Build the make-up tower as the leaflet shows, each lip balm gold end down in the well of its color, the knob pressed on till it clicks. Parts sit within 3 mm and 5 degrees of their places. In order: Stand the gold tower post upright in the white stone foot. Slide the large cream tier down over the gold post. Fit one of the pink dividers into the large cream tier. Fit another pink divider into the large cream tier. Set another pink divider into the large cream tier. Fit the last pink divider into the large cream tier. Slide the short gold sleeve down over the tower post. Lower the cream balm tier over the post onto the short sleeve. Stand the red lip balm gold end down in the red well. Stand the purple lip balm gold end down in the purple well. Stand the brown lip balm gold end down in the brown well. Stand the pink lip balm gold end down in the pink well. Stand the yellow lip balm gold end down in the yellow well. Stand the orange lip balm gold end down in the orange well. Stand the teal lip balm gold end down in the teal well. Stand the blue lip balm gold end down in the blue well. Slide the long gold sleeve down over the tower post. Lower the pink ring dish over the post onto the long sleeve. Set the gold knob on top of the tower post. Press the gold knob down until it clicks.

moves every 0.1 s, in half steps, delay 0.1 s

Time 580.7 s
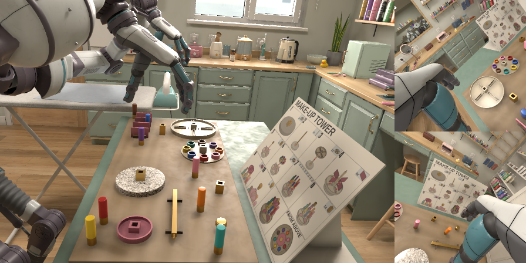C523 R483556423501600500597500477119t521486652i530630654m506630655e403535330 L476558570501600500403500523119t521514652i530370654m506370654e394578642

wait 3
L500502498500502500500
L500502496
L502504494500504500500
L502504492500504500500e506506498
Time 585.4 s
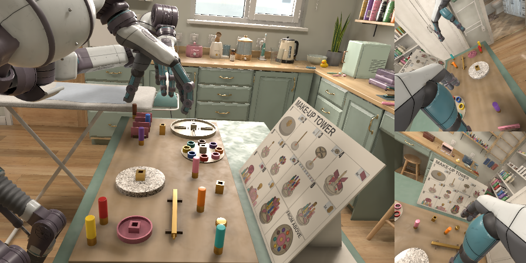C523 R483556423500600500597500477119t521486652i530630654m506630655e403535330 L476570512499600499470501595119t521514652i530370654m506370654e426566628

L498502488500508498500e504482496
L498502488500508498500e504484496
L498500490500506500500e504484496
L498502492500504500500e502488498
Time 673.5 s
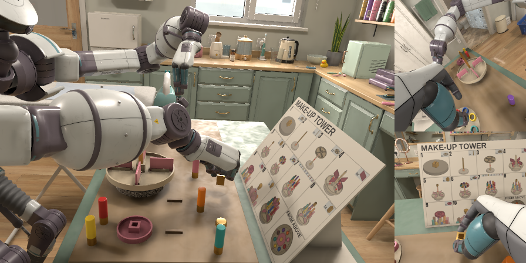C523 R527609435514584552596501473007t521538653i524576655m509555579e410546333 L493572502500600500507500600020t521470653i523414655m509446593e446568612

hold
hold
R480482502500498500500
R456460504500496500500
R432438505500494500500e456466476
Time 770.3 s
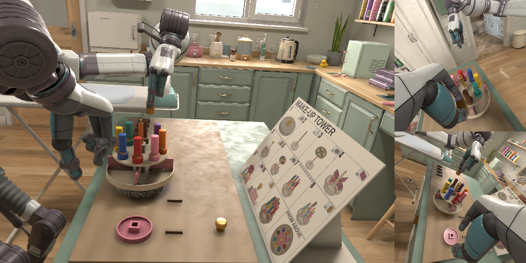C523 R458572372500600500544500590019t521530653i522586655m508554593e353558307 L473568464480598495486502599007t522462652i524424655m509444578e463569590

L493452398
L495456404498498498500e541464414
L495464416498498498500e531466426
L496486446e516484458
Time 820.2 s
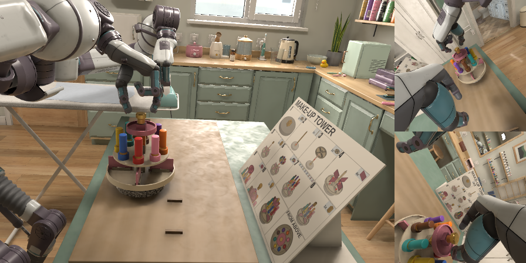C523 R470564441513588453599493515027t521525653i522590655m509554593e416521347 L476572506500600501482500598019t521470653i522415655m509445593e433568623

R498478490526474500500
R500488486528470500500e443550426
R500492486530470500500
R500492488532470500500
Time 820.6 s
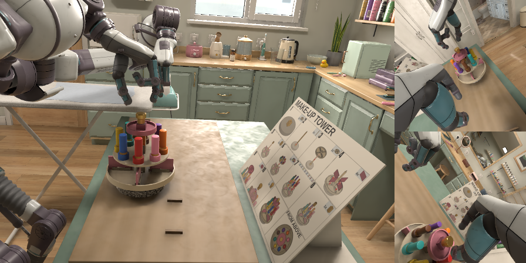C523 R470560440520594473594489532027t521525653i522590655m509554593e405531333 L476572506500600501482500598019t521470653i522415655m509445593e433568623

R500492488532470500500
R500492486532470500500
R500492486532470500500
R502492486530470500500
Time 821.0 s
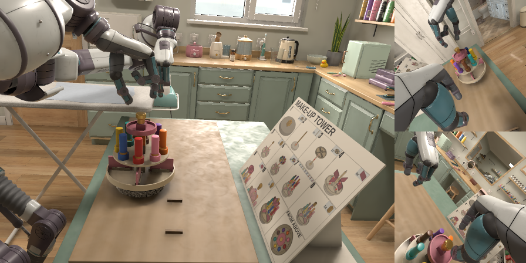C523 R470558439523597497586482547027t521525653i522590655m509554593e396542324 L476572506500600500482500598019t521470653i522415655m509445593e433568623

R502492488530470500500
R502494490528474500500
R502496490524480500500
R504498494516486502500e478524486
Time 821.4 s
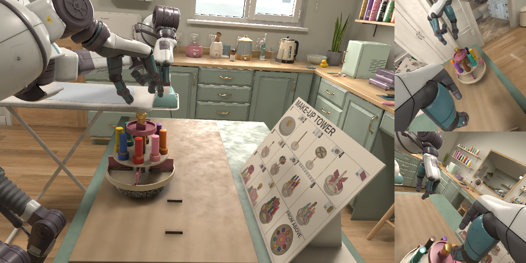C523 R470556438521595522575470559027t521525653i522590655m509554593e386553317 L476572506500600501482500598019t521470653i522415655m509445593e433568623

R502500498
R500500500502498500500
hold
hold
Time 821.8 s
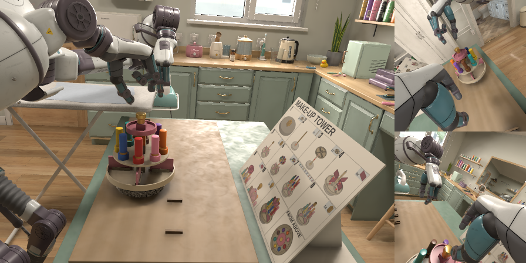C523 R470555437519594530571466562027t521525653i522590655m509554593e383556315 L476572506500600501482499598019t521470653i522415655m509445593e433568623

Rt506503500i500503500m500500501
Rt536520497i500523499m499502518
Rt560545482i505554489m496538556
Rt560568462i509573473m496602552
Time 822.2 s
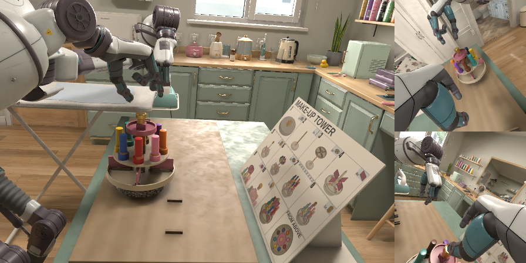C523 R470555437519594530571466562023t555542651i522614654m508557616e383556315 L476572506500600501482499598019t521470653i522415655m509445593e433568623

Rt527577446i512558471m499625517
Rt495564452i511531479m501595483
Rt482538470i507511491m502541477
Rt492512490i502499502m501509493
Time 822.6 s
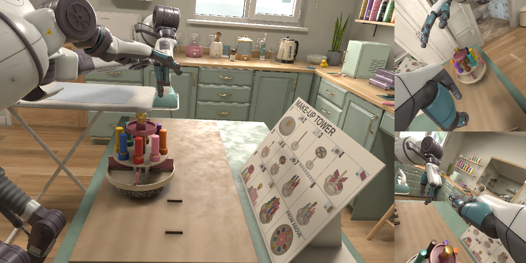C523 R470555437519594530571466562032t581624593i536672626m506681634e383556315 L476572506500600501482499598019t521470653i522415655m509445593e433568623

Rt496493506i493472521m499474516
Rt493475516i489432533m499416519
Rt479458517i490403524m501380480
Rt465447505i497414507m503403446
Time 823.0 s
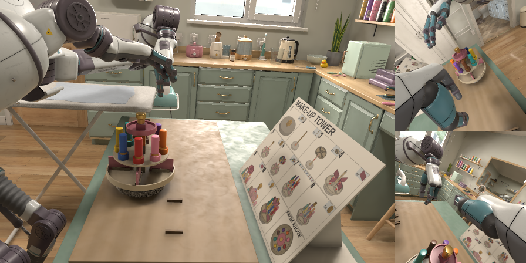C523 R470555437519594530571466562000t568604607i525611658m506601651e383556315 L476572506500600501482499598019t521470653i522415655m509445593e433568623

Rt463454495i501449496m503454444
Rt473468491
Rt487488494i500495499m501499491
Rt492496495i501494498
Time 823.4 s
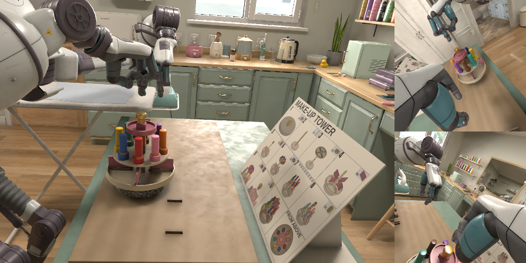C523 R470555437519594530571466562000t533557603i526563654m509555595e383557315 L476572506500600501482499598019t521470653i522415655m509445593e433568623

R500508500t497498497i501495499
R502520500i501497499
R502528500i500499500
R500530500i500499500
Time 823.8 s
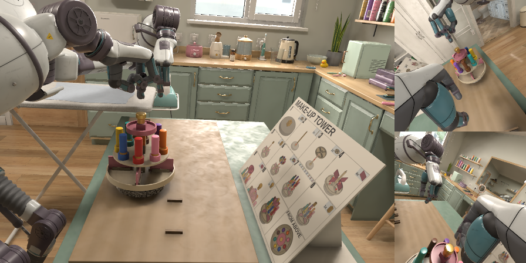C523 R471559437519594530571466562000t530555600i526560654m509555594e383558315 L476572506500600501482499598019t521470653i522415655m509445593e433568623

R500528500i500499500
R500528500i500499500
R500522500
hold
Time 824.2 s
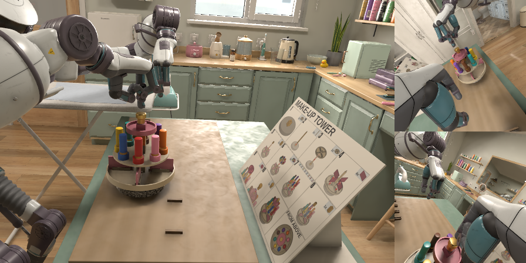C523 R471565437519594530571466562000t530554600i526560654m509555594e382561314 L476572506500600501482499598019t521470653i522415655m509445593e433568623

hold
R500500500
hold
Ri500499500
hold
Ri499500500
Ri500499500
R500502500i500501500
R500506500i500499500
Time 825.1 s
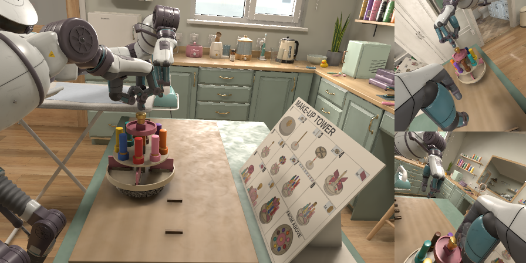C523 R471565437519594530571466562000t530554600i526560654m509555594e382561314 L476572506500600501482499598019t521470653i522415655m509445593e433568623

R500510500
R500512500
R500510502
R500510502i500499500
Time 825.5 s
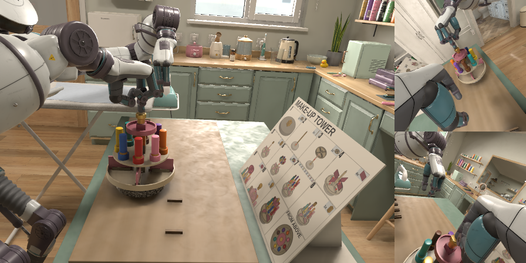C523 R471567437519594530571466562000t530554600i526559654m509555594e381562314 L476572506500600501482499598019t521470653i522415655m509445593e433568623

R500512500
R502516500i500499500e496498498
R502518500i500499500
hold
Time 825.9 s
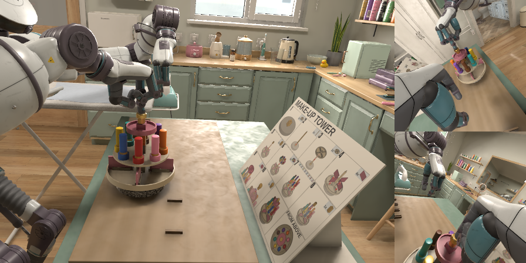C523 R471567437520593530571465561000t530554600i526561654m509555594e380562314 L475572506500600501482499598019t521470653i522415655m509445593e433568623

hold
Ri500498499
hold
R502516502
Ri500498499
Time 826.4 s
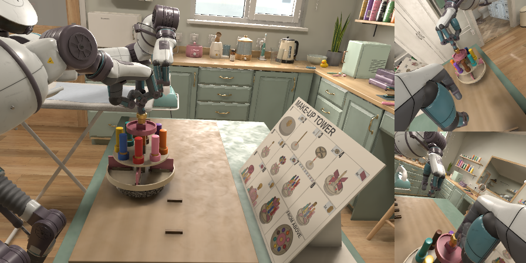C523 R471567437520593530571465561000t530554600i526560654m509555594e380562314 L475572506500600501482499598019t521470653i522415655m509445593e433568623

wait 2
R502520500
R500524500i500499500
R500528500
R502530500
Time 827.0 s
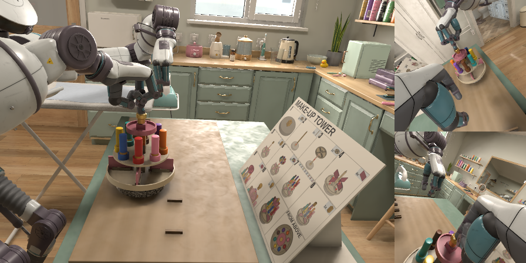C523 R470568437520593531571465561000t530554600i525562654m509555594e380562313 L475572506500600501482500598019t521470653i522415655m509445593e433568623

R502530500
hold
Ri501495498
Ri501494498
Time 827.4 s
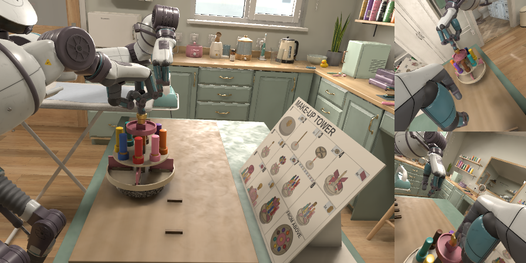C523 R470568437520593531571464561000t530554600i525563654m509555594e379563313 L475572506500600501482500598019t521470653i522415655m509445593e433568623

hold
Ri501496499
hold
Ri501495498
Ri501493497
Ri501492497
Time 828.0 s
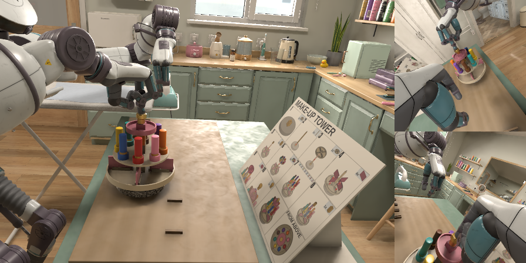C523 R470568437520593531571464561000t530554600i526563655m509555594e379562313 L475572506500600501482500598019t521470653i522415655m509445593e433568623

Ri501495498
R504530502
R504520500
R504508500i501493498
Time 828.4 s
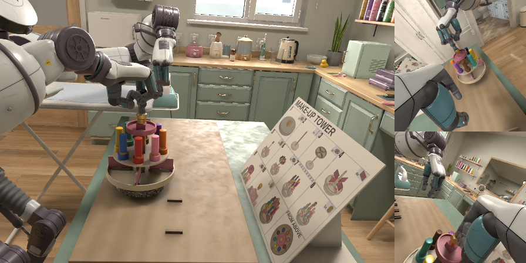C523 R470568437521593531571464561000t530554600i526564655m509555594e379563313 L475572506500600501482500598019t521470653i522415655m509445593e433568623

R504496502
R502482502i501492497
R500466500i501492497
R500460500i500499500
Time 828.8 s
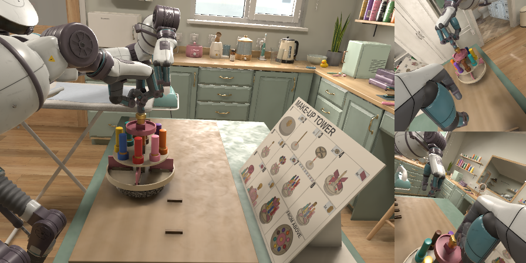C523 R471565437519594530571466561000t530554600i527556652m509555594e382561314 L476572506500600501482499598019t521470653i522415655m509445593e434568623

R500474500i499504502
hold
hold
Ri500499500
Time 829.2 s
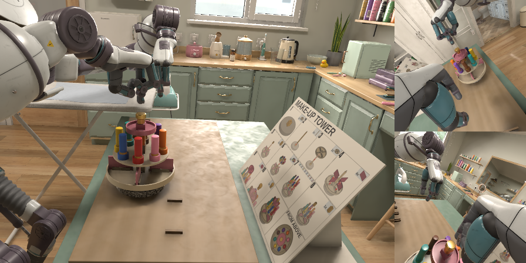C523 R471560437519594530571466562000t530554600i526559653m509555594e383559315 L476572506500600501482499598019t521470653i522415655m509445593e433568623

Ri500501500
hold
hold
R496478494e496486500
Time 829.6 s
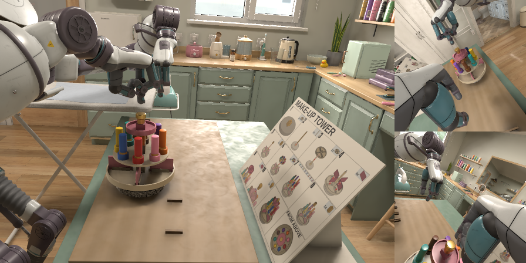C523 R471560437519594530571466562000t530554600i526559653m509555594e383559315 L476572506500600501482499598019t521470653i522415655m509445593e433568623

R488458484496498502500i500501501e494474500
R468464458490492506500e476482492
R449486432486488508500i500501500e448492482
R439498416482486508500e434496477
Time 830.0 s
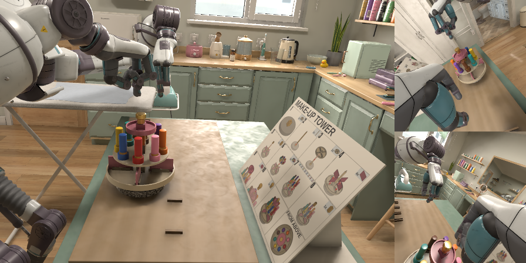C523 R466554431515595526570471566000t530554600i526560654m509555594e376556313 L476572506500600500482500598019t521470653i522415655m509445593e433568623

R435504411480484510500i500499500e432500477
R433508411480484512500
R435508414480484512500
R439508418480484510500
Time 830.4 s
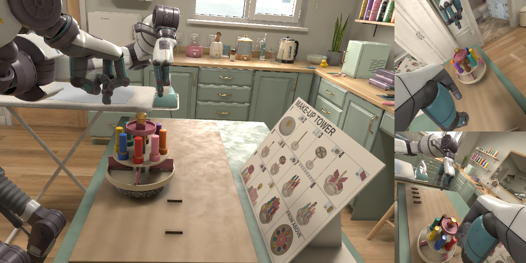C523 R451555411508599513563485576000t530554600i526560654m509555594e361557308 L476572506500600501482500598019t521470653i522415655m509445593e433568623

R443508422482486510500
R452506436486488510500e458498492
R464506454488492508500e470496496
R482504476e486498500
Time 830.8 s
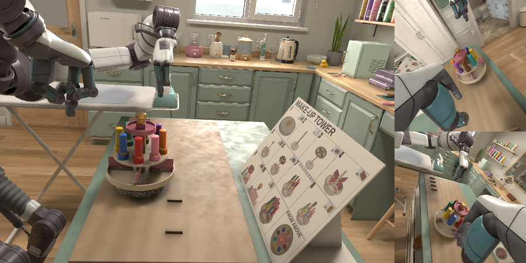C523 R440557395502600502556497583000t530554600i526560654m509555594e351557306 L476572506500600501482500598019t521470653i522415655m509445593e433568623

Re498498500
hold
hold
hold
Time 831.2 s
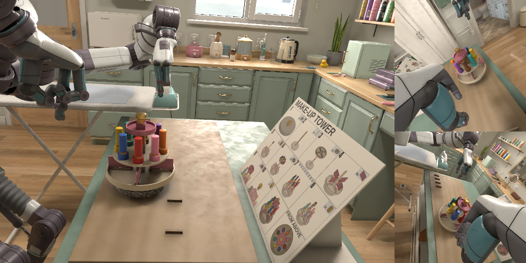C523 R438557393500600500555500583000t530554600i526560654m509555594e351557306 L476572506500600501482499598019t521470653i522415655m509445593e433567623

R500500500500498500500
hold
R500500500
hold
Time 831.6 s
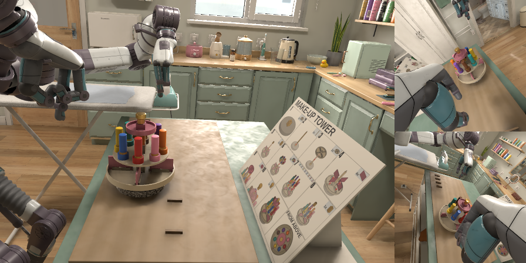C523 R438557393500600500555500584000t530554600i526560654m509555594e351557306 L476572506500600501482499598019t521470653i522415655m509445593e433567623

hold
hold
hold
hold
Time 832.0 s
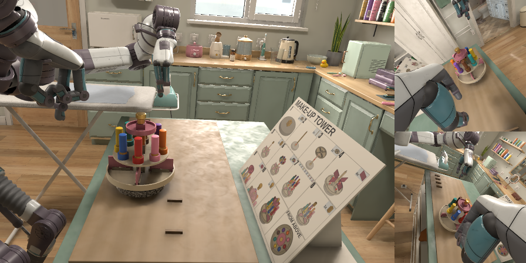C523 R438557393500600500555500584000t530554600i526560654m509555594e351557306 L476572506500600501482499598019t521470653i522415655m509445593e433567623

hold
hold
hold
hold
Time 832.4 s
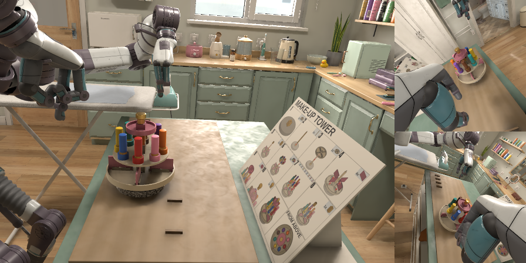C523 R438557393500600500555500584000t530554600i526560654m509555594e351557306 L476572506500600501482499598019t521470653i522415655m509445593e433567623

done
